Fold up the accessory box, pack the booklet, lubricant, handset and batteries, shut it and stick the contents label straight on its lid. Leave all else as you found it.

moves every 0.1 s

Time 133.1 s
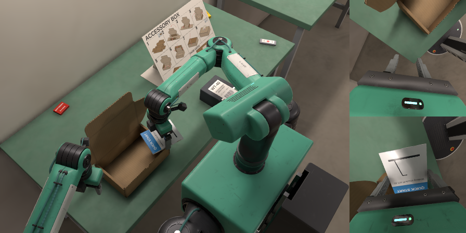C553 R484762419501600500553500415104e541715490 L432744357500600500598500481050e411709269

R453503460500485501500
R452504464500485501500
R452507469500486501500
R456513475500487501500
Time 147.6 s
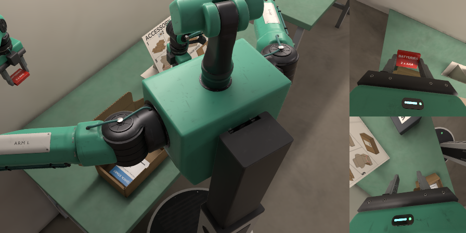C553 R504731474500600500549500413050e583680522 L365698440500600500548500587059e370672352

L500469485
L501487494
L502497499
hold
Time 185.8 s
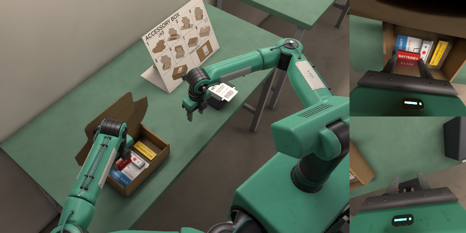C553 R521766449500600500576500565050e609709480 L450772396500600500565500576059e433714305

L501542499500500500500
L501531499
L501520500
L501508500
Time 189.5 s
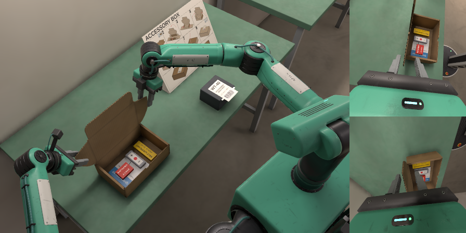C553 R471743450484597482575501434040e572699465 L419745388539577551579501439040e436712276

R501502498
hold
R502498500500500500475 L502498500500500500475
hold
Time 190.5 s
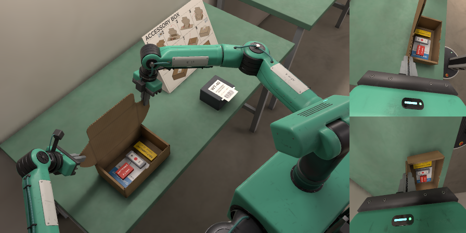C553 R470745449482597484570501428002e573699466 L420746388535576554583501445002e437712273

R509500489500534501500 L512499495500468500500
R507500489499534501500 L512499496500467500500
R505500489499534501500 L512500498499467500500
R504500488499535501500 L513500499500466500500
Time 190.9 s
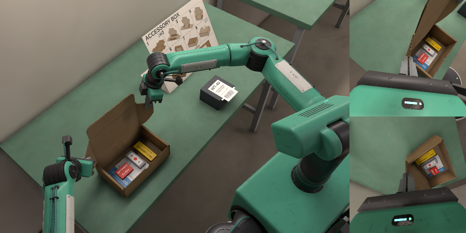C553 R473745444475597495526502403002e577697468 L424746387504576565600502491002e441710260

R503500488500535501500 L514500500500466500500
R502500488500534501500 L515501501501467500500
R502501488500534502500e490489493 L514501502502467500500e492499515
R501501487501534503500 L514502503503467500500e490502523
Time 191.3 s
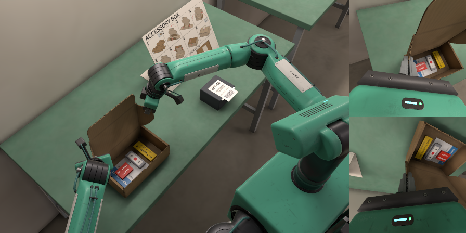C553 R473745439473596508475501403002e576693467 L430747387471574561591502541002e441709261

R501502487501534505500 L514503504504467501500
R502503487503532507500 L514504503507469503500
R507507486506525513500 L515508498512476508500
R513512485511516518500 L516512493516484514500
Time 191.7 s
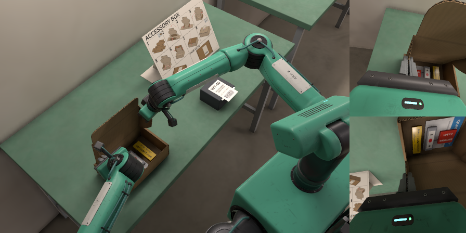C553 R474747433468591527436500423002e572689464 L436748388441563550565500576002e437714273

R517516486515508520500 L516516489517492518500
R518519488516503521500 L515519487517497519500
R513514491512501516500 L511514490513499515500
R508506496505501507500 L505506494505498506500
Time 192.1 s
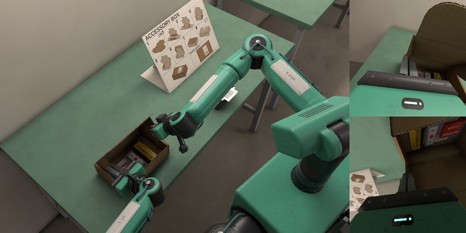C553 R479754427447570547432497427002e572691464 L442755384426532559561496579002e439724272

L501502498501498501500
R503501501
hold
hold
R503500501500499500518
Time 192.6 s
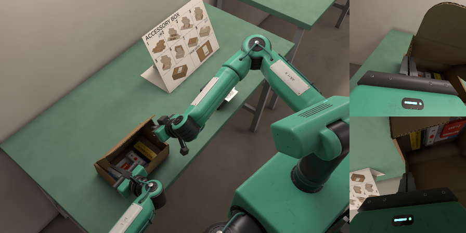C553 R480754427446569548432497427002e572691464 L443755384425530559561496579002e439725272

R505497500501498499525
R515484491
R523471482499498498507e507480501
R524466484497493492500
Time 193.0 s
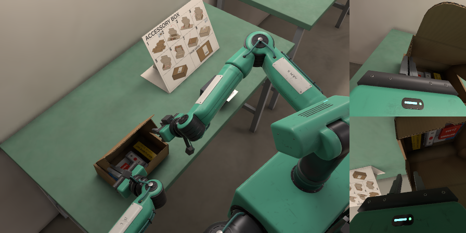C553 R484750424446569547433498426033e574687465 L443755383425531558560496580002e439725272

R519467491496486485505
R514468498494480479500
R512468503492476475505
R511468505491474473500
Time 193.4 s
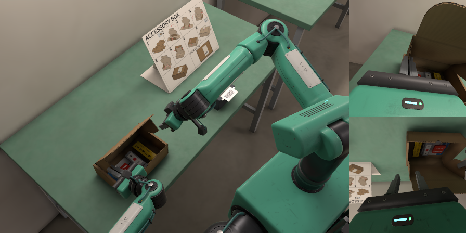C553 R491736421455584530452506412043e584677468 L442755383424531558560496580002e439725272

R511468505491474474505
R511468504492474474500
R507470503493474475508
R493476501495471480500
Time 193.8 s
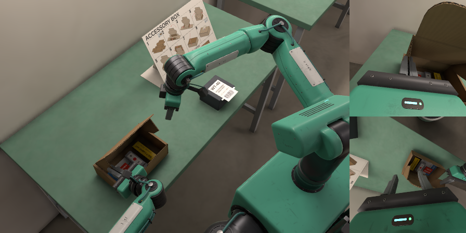C553 R495721424489599505497504400056e582673466 L442755383424531558560497580002e439725272

R476484499497468487509
R459494495499467494500
R447499492500465498510
R442501491501465500500
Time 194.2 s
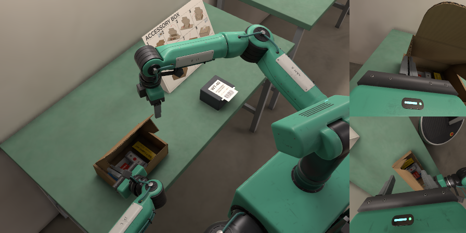C553 R478717422501600499546499411075e565675454 L442755383424531558560497580002e439725272

R443504492501466501500
R459515494501475501500
R477525496501485502500
R497526495501493502500
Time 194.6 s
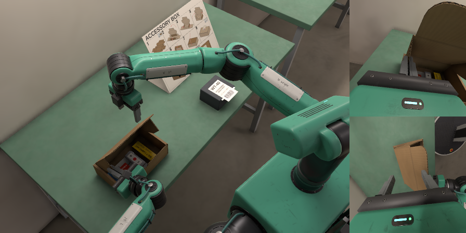C553 R460723419501600499575499434075e550681440 L442755383424531558560497580002e439725272

R511523491501498501503
R517521488
R516522488
R511526491
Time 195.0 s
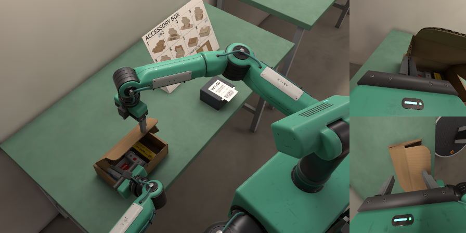C553 R465733415500600500576500435078e552685445 L442756383424530558560496580002e439725272

R506527495
R503518498
R502508499
R502503499
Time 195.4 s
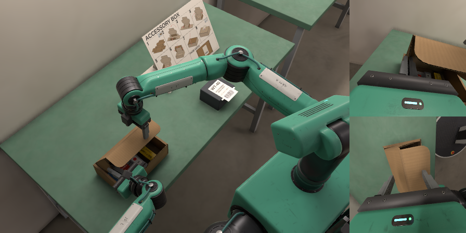C553 R466740414501600500576499436078e553688447 L442756383424530558560496580002e439725272

hold
hold
L502498500498503500518
R502502499 L504497498497505501523
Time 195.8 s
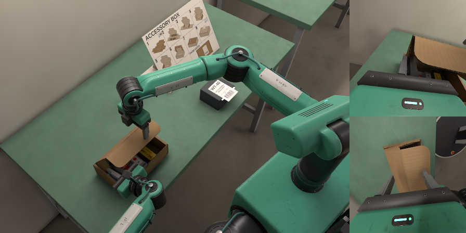C553 R466740414501600500577499436079e553688447 L442755383425530559561498579017e439725271

L514493486
L518491480
R500502500501500501497 L512494487
L504498497
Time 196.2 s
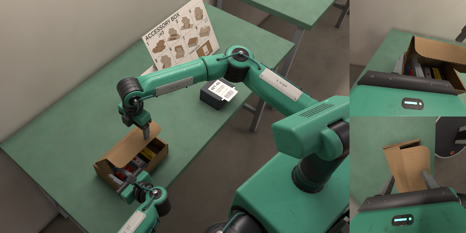C553 R467740413501600500577499436076e553688447 L448753377427531560563499577025e440723266

R500502501500501501500 L501500501
hold
hold
R500501501
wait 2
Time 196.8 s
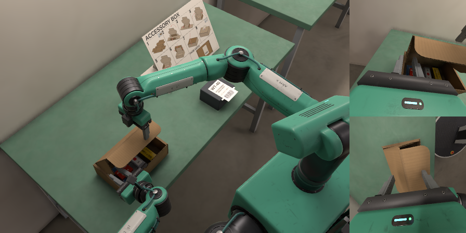C553 R466740413501600499576499436077e553689447 L447753378427531560563499577025e440723267

L502502498500514501500
L505504494500527501500
R501501500502500502500 L501502485500530501500
R501502500502500502493 L493500481500528500500
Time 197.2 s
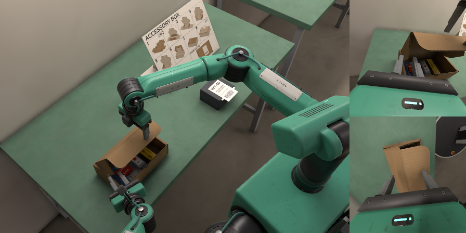C553 R467741413500600500577500436076e553689447 L447754374451530582586499552025e449713247

R501504500501500502500 L480498476500524500500
R501506501502501503496 L470497473499519500496
L475499481495512499500
R500503502 L486501493492506499500
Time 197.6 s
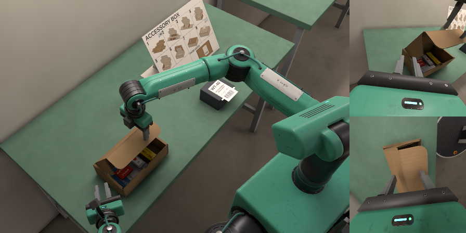C553 R467742413498600502576503435067e554689448 L437754365472534590595500530021e461701231

R500503502 L491501500492504499500
R500503501501500502500 L492501500492503499500
L493500500492503498500
R501502501 L492501500492503498500
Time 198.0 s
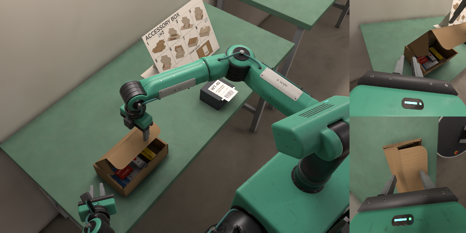C553 R467742413497600502577503436066e554689448 L434754366476544587597501526021e460696233

R501502501501501501496 L492501500492503499493e493487510
R501503501 L492501502491502499500e492492511
L493501505489502499500e490502512
R500503501501500502500 L494503506487503498500e490517509
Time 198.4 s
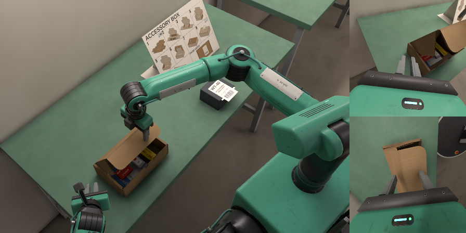C553 R467743413497600503576504435063e554689448 L429756367481558579598503521014e456692237

L495502505487503498500
R501502500 L495502504488503498500
R501502500 L494502504488502498500e492560512
R501502500501500501497 L493503505486502498495
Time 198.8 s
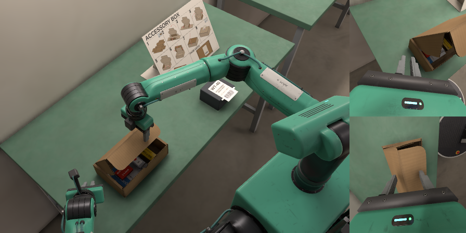C553 R467744413496600503576505436061e554689449 L426757369486573567599504517012e453710240

R501503501 L490504508482504498500
R500504501501501502500 L487505510478505497500e482569558
R500504501501501502497 L486505511475504497492e481557570
R501504500 L486505512472505496500e480540581
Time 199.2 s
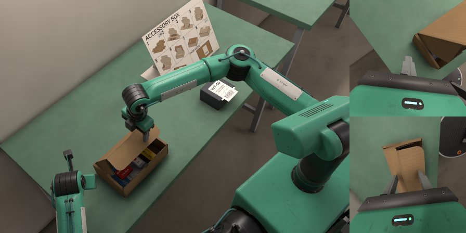C553 R467745413495600504576506436057e555689449 L420759373493591541600504508000e447737262

R502504500502500502500 L485505514468506496500e479519588
R502505500 L489504521470509497500e480496580
R503506499502500502500 L498503532480514498500e483479562
R504507498 L509505542492519499500e487474545
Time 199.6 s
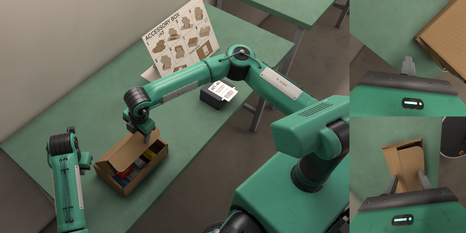C553 R468747412493600506576509436057e555690450 L417762384502600507599498490000e439738294

R505508497502501502500 L520508549502523499500e494485536
R505508497502501503500 L527510554508525498500e501502537
R505508498 L530511557510525497500e505509540
R504508498502500502500 L531511557510525497500
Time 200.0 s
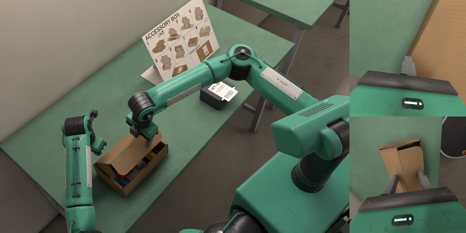C553 R470750410491599507576512436057e556691451 L428766408510598514589497454000e438736310

R504508498502500502500 L531512554510524498500
R504507498502500502500 L530516543508519498500
R503507499502500502500 L529522525
R501506501502500503497 L523520509502502500500
